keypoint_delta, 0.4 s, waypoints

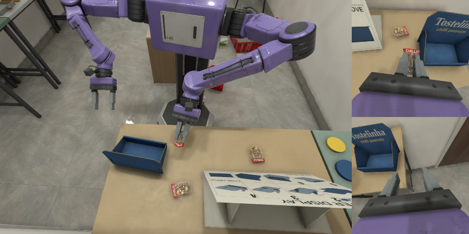R -321 586 451, -4 62 -78, -100 0 5, 60. L 2 604 310, -25 67 -70, -94 1 33, 17. Base. Camera 715, -2 83 56, 100 3 0

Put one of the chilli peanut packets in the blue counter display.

R500500500500500501500500501 L309490498525506495519507506 B500500500
